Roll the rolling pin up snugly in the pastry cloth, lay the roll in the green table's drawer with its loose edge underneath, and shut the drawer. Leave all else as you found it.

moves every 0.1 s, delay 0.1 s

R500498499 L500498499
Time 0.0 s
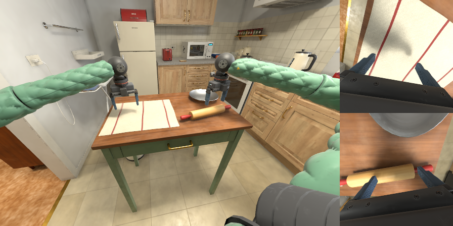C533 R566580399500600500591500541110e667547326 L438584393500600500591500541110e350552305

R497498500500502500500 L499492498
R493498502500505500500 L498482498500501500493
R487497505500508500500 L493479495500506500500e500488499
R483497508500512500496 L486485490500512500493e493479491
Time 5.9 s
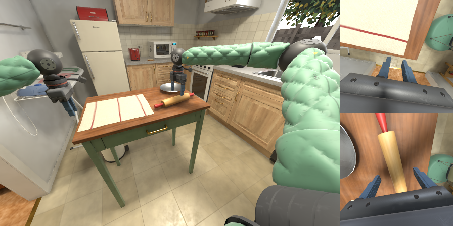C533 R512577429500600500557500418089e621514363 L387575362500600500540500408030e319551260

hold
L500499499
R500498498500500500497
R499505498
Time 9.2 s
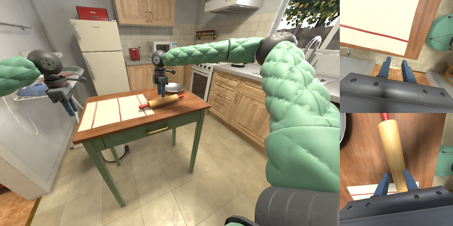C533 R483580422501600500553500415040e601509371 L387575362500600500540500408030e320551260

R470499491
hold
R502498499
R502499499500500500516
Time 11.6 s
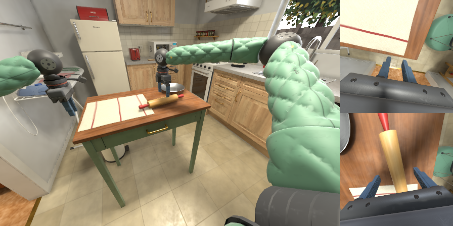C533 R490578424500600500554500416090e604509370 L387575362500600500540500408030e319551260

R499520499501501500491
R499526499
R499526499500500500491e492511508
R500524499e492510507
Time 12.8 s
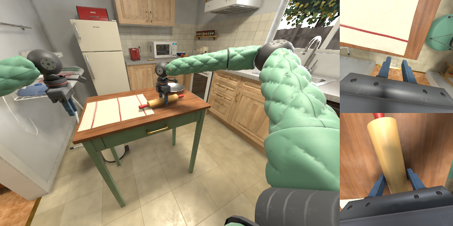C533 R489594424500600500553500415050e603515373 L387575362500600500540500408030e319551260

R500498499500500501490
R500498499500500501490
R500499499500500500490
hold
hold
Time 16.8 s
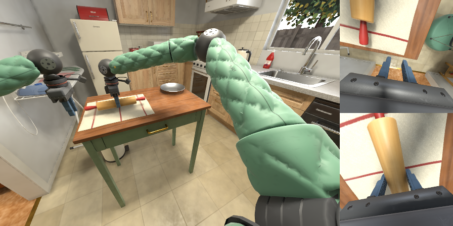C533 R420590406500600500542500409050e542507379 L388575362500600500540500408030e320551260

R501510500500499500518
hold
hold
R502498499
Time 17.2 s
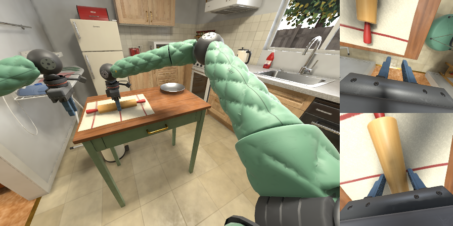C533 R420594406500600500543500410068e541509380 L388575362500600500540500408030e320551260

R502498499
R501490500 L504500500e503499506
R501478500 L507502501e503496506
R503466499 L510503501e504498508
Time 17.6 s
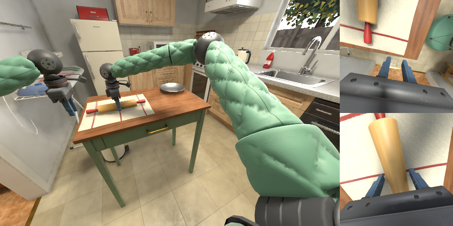C533 R420592406500600500543500410068e542508380 L388575362500600500540500408030e320551260

R509460497501500500490 L512505500500499500500
R525472493e518490497 L514508501
R540488489500501500481e533494500 L516508502500499500500
R550499488e541499501 L518510502
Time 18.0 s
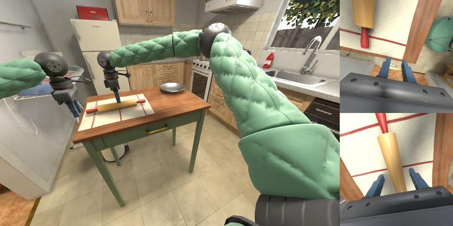C533 R424579405500600501543501410067e547502377 L392578363501600500541500409030e321550262

R550501487499500500491e542502500 L517512502500499501500
R550502486e542504499 L514513501
R549502486500500500492e542504497 L511513501500499500500
R548504487e541506497 L507514500
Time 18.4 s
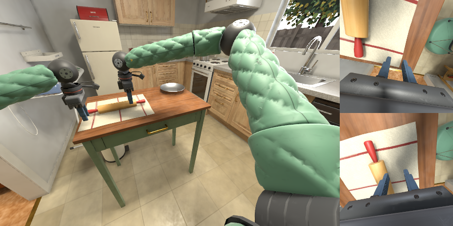C533 R445580399500600501542501409040e567500376 L398584364500600500542500409030e322552266

R544506488e537509497 L504514500
R531517491e522513501 L502512499
R517526495e507517506 L501511499
R507527497e498515508 L499508500
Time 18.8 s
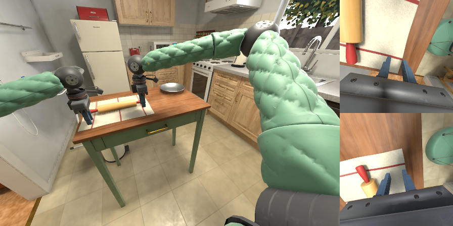C533 R462584395499600501542501409032e584502374 L400590364500600500542500409030e322555267

R502520499500500500497e494511507 L499505500
R500509499500500500497
L501499498
hold
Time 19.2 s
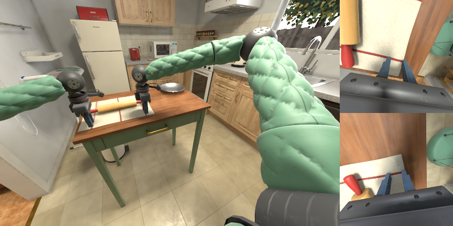C533 R464593394500600500542501409029e585505375 L400593364500600500542500409030e322556266

R501499499
hold
hold
hold
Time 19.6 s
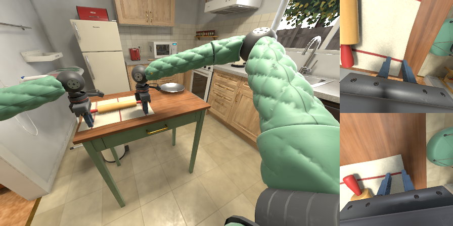C533 R464593394500600501542501409029e585505375 L400593364500600500542500409030e322556267

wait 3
R500498498 L502498500
hold
R500498499
hold
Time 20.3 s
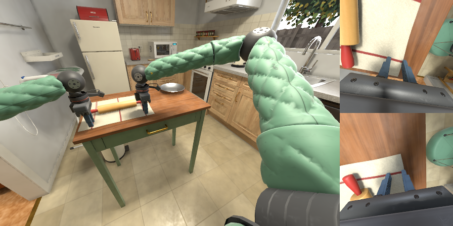C533 R464593394500600501542501409029e585505375 L400593364500600500542500409030e323556267

hold
L501500499
R500504498 L501504499
R500508498499499500500 L500508498
R501508499 L499508499
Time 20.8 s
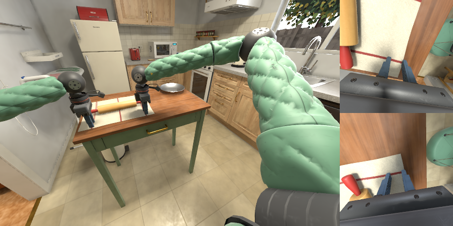C533 R463595394500600500542500409029e585506375 L400594364500600500542500409030e322557267

R501503500 L500504499
R501501499 L501501499
hold
hold
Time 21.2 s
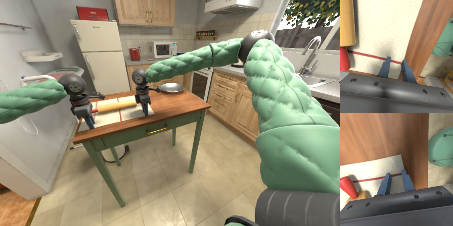C533 R463596394500600500543500410029e585507376 L400596364500600500543500409030e322558267

R500501500500500500493 L500501500500500500492
R500501501 L500501501
R499501502501500500490 L499501502500500500490
R499501503501500500492 L499501503
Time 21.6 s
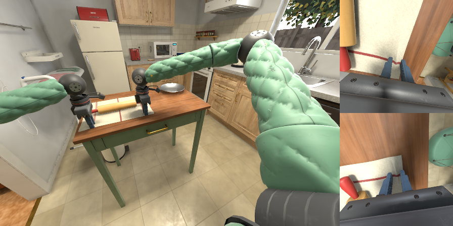C533 R463596395500600500543500410019e584507377 L400596365500600500542500409015e322558267

R499501504500500500490 L499501503500500500494
R499501504 L498501503
R499501504500500500495 L498500503500500500495
R498500503 L498501504
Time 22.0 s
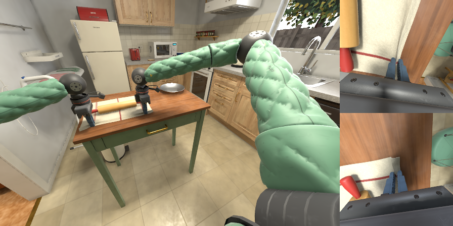C533 R462596396500600499543500410003e584508377 L399596366500600500542500409002e323558268

R499501503 L498501503
L499500501
R500501500
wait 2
R500490501498500498500 L500490501498499500500
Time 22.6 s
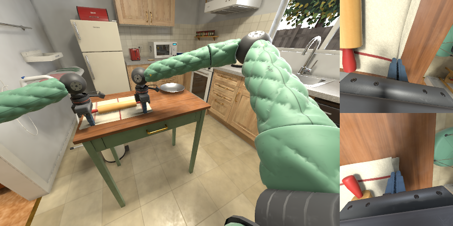C533 R462596397500600500543500410003e583508377 L399596367501600500542500409002e323558268

R499479504495501497500 L498478504495499498500
R496468508491501496500e491502503 L496467508491500496500e510484517
R494462511489500494500e476497503 L495462512489500495500e513469520
R492464517487500493500e466497505 L493464517487500494500e516459522
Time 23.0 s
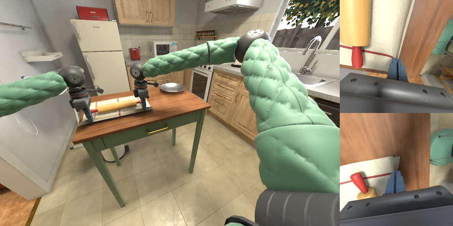C533 R461589399503600492542492410002e581507377 L398589369504600492543492410002e325554271

R490470521487500493500e461502507 L490470521487500494500e520459525
R488478526486500493500e457510510 L487478526486500494500e525464527
R486486529486500494500e451515511 L486486529487500494500e528470532
R485495532487500494500 L485494532487500494500e532476536
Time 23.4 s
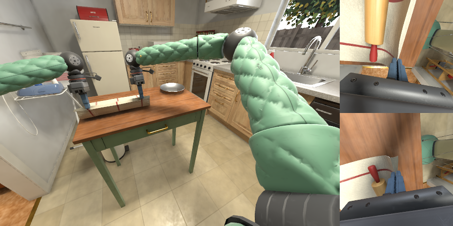C533 R456575410514594470540467415002e563507379 L393576380514594470541467415002e335533283

R484503533488500494500 L485502533488500494500e536483540
R485512531490500494500 L485512531490500496500e535496539
R487518528493500496500 L486518528493500497500e531510537
R490519522496500498500 L489519523e525517532
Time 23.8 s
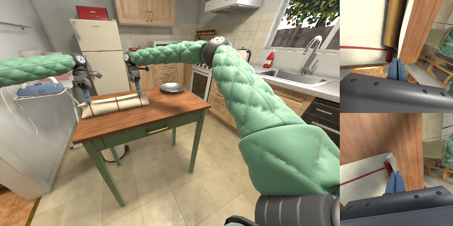C534 R450577422521587456537451421002e548513382 L387577392521587456538451421002e345527292

R493516517499500499500 L492516516499500500500
R494512513 L494513512
R495510510501500500520 L495510510500500500520
R497506506 L498506506
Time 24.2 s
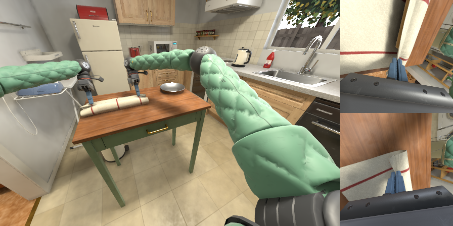C534 R446585431523585452536447423002e538521383 L383585401522585453537448423002e351532300

hold
hold
R501496499 L501497499500500501503
R499488502502500501500 L499489502502500501500
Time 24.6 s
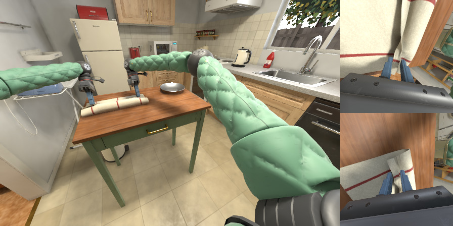C534 R445587432523585452536447423022e536523383 L382587402522585453537448423022e353533301

R497481504505500502515 L498481505506500502513
R495478500510500505500 L503477504510500505500e504488500
R494479493514500507531 L509479501514500507515e499483495
R495483488516500508500 L515483497516500508500
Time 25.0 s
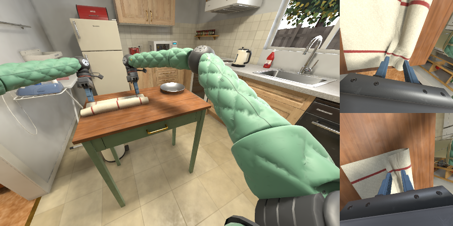C534 R444581433520589459538454419037e538518382 L382581404519589459539455420038e352529300

R494488484517500508513 L517488495517500508513
R493493483517500508500 L517493495517500508500
R492495483517500508509e516484494 L518494496517500508509
R493498482517500508500 L519498494517500507500e493492489
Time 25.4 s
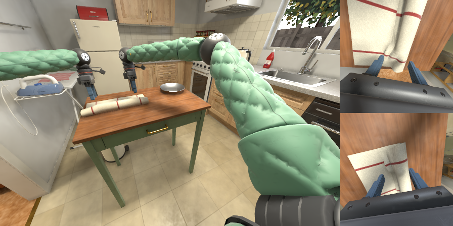C533 R441576428509598482541480411067e549508380 L388576403508598482542481411066e346521291

R494500481516500508507 L519500493516500507507
R495502481515500508500 L518502492516500507500
R496503483515500508504 L517503493515500507504
R496502486512500506500 L514502494512500505500
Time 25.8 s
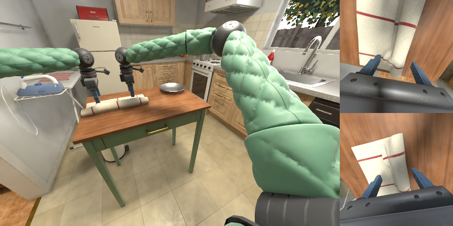C533 R438577420496600509542510410087e560499376 L397576401495599510543511410086e341515282

R497500489507499504500 L510500496508500503500
R499499495503500502500 L504499498504500502500
R500499498
hold
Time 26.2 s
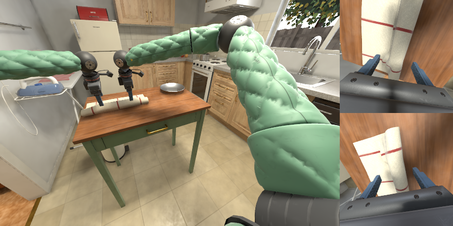C533 R436577417491598519541521411087e562497375 L400577400490598520542522412086e340514281

hold
R500504502497500498500 L500502500497500499500e505505509
R498511506494500497496 L499506502495500497500e506508513
R497520507493500497500 L498512505493500496500
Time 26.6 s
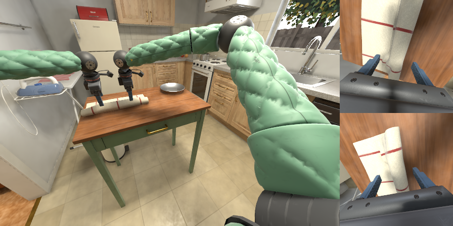C533 R436578417492598518542519411087e561498375 L400578400491598518542520412086e340514281

R498524505494500498492 L497516506493501497495
R499524502 L499520504495501498500
R500519499499500500484e489514506 L500519500498500499495
R501511496 L501517498
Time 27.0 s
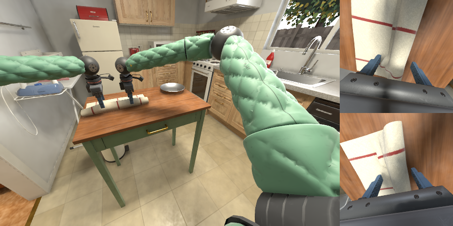C534 R435588419496599509542510410079e557505378 L399585402496599509542510410081e342519285

R502503496501500500486 L500513498501500500484
R502500497 L501507498
R502499499499500499500 L501503497500500500486
R501499500494500497500 L502500497
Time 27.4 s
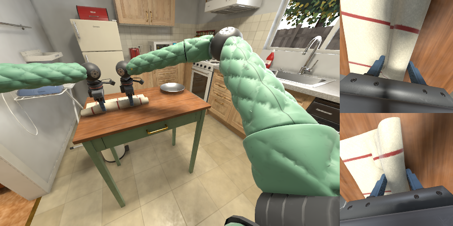C533 R436591418495599510542511410052e557505379 L399591402496599509542510410062e341522286

R500499501488499494495 L501500498499500500500e505502507
R499499502485499493500 L500499500494500497500
R499498502484500493500 L500499501489500495500
R499499502485501493500 L500499501486501493500
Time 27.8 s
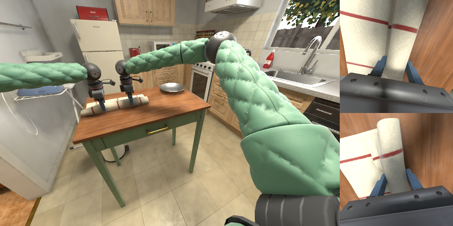C533 R435591419502600496543495410052e552509380 L399591401498600505543506410052e342522287

R500498502485501492500 L500499501486501493500
R500498501485501492500 L500499501486501493500
R499498501485500493500 L500498501485501493500e519514525
R499498502485500493500 L500498501485501493500
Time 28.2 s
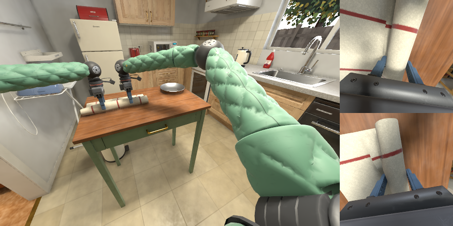C533 R435591420513596474541471414052e543515382 L399591402508598484542482411052e346527294

R500498502486501493512 L501498501486500493500
R500498500491501495500 L500498501485500493500
R500497500e482509499 L500498501486501493512
R499497504501500500500 L501498500492501496500
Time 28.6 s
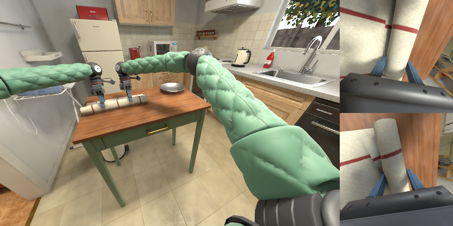C534 R434591421521587456537451421064e533521382 L398591403519590460538456419052e354533303

R496495509503500501500 L501498500
R494493513509500504500 L497497504
R494490514515500507500 L495495509502500502500
R494487514517500508500 L495492512509500504500e508496506
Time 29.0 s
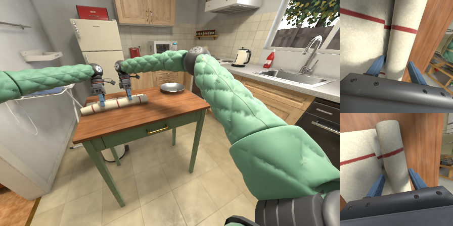C534 R433589424519590461538457418065e532520382 L398590404521587456537451421064e356533305

R494487515518500509500 L495488514515500507500e503489499
R493490514518500509500 L492487514517500508500e500489497
R493491515517500508500 L492489515518500509500
R491494518513500506500 L492491515518500509500
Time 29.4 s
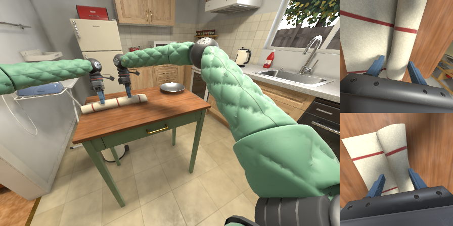C534 R430585431507599486542484411065e538512380 L395587410513595472540469414064e355527302

R490497519509500504500 L493493515517500508500
R491499519505500503500 L491495518514500506500
R493501515 L491497519509500504500e508503509
R496502511 L492500518e512507513
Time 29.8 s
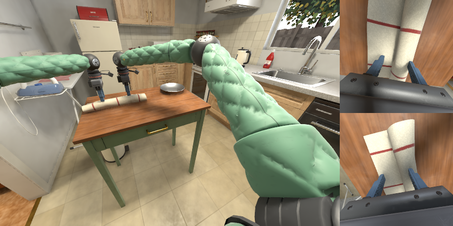C533 R426583439500600500543500410064e538511380 L391583418502600496542495409064e352523299

R498500506500500500496 L494501516e514510516
R501491500 L496501510e512510514
R504483492501500500470 L498500506501500500495
R511484477e509490498 L501492500
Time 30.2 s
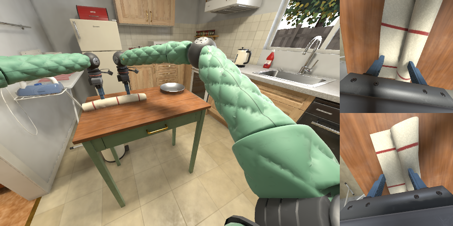C534 R424583442500600499543499410060e535512380 L388583424501600498542498409064e356523302

R517492464500500500482e519489498 L504484492501499501473
R517496467 L511484477
R513498475 L517492465501500500483
R506499486 L515498467e487500488
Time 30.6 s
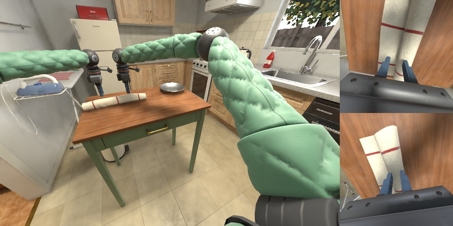C534 R430578431500600500543500409021e545505378 L390579421500600500543500410034e354520299

L511500476e493500493
L507499487
hold
L501499498
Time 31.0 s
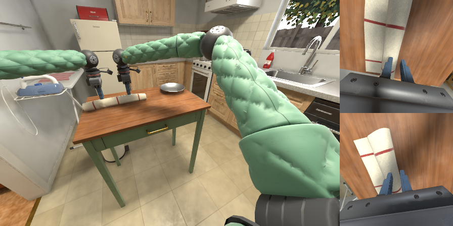C533 R431579428500600500543500409021e547504378 L395579411500600500543500410022e348518292

hold
hold
hold
R501505491500500500505 L501505492500500500505
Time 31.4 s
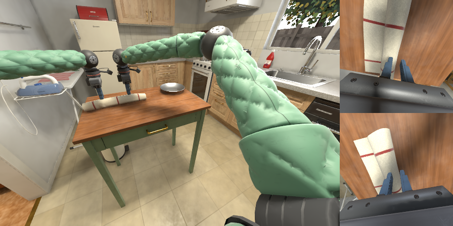C533 R431579428500600500543500409021e547504378 L395579410500600500543500410022e348518292

R502512484500500500507 L502511485500500500506
R502517485 L502516485
R501516491 L501515492
R497508503 L497507504
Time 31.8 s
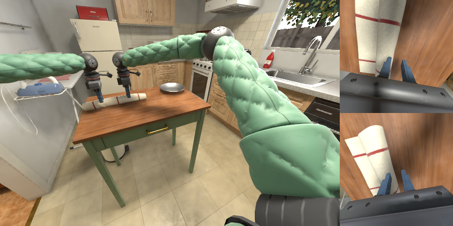C533 R432584423500600500542500409028e549506379 L396584406500600500543500410027e345521290

R492496515 L492497515e512506516
R490493521 L490496520499500500500e516505520
R490495521 L490497521
R491498521 L490499521
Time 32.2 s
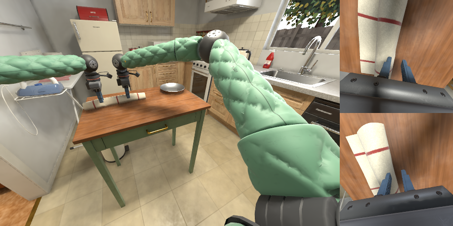C533 R429584428500600500542500409028e545507380 L393583411500600500543500410027e347521293

R491499521 L490500521
R491500520 L491501520
R491501520e472515501 L491501520e518511521
R491502520 L491502520e520511522
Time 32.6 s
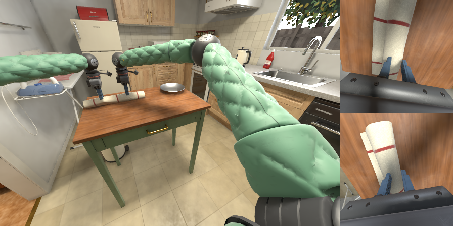C533 R424583437500600500543500409028e538511380 L388583420500600500543499410028e352523298

R491503520 L490503520e521513524
R491500520 L491500520
R491497520 L491497520
R491499520 L491500520
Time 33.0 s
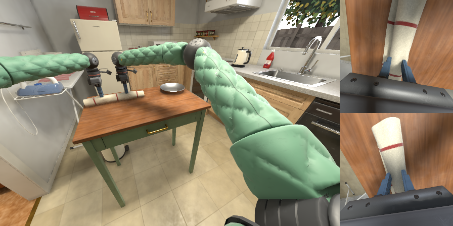C533 R420584446500600500542500409028e529514380 L384583429500600499543499410028e358524304

R491500520 L491501520
R492501517 L492501518
R494502513 L494502514
R496502510 L497502510
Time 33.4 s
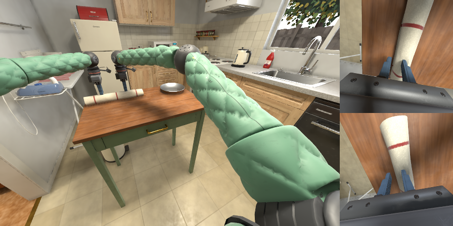C533 R416583454500600499542499409028e519519379 L380583437501600499543499410028e365528311

R498502506 L498502506
R499502504 L499502504
R500500502501499500519 L500502502501500500500
R500493500 L500502501504500494500e501511503
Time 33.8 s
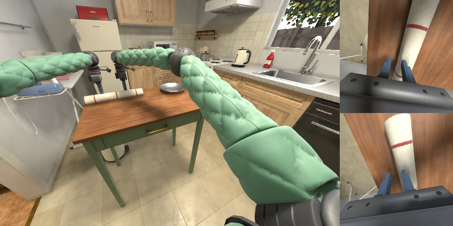C533 R415583458500600499543499410028e514522378 L379583441501600499543499409027e369529314

R499486496501500500532 L500501499507500487500
R491485487502500501500 L499499498509500483500
R483489477502500501513 L500499497509500483500
R478493471502500501500 L501499498509500483500
